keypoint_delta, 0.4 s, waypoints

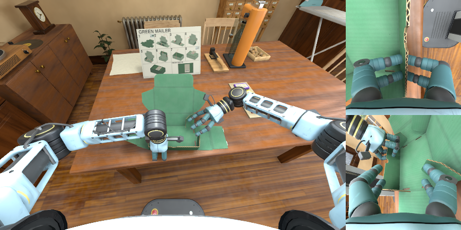R 94 476 313, -81 47 -34, 0 59 81, 82, tips 18 -50 131, 19 48 132, -19 50 131, -19 -49 131. L -52 536 226, 0 100 5, -1 5 -100, 0, tips 19 6 107, 19 -7 107, -19 -7 106, -19 6 106. Base. Head 0 52. Camera 558, 0 79 62, 100 0 0

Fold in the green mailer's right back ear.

R497501502500503503500498496t500500500i500500500m500500500r500500500 L500506500499501498499501498t500489490i500518485m500517486r500483483
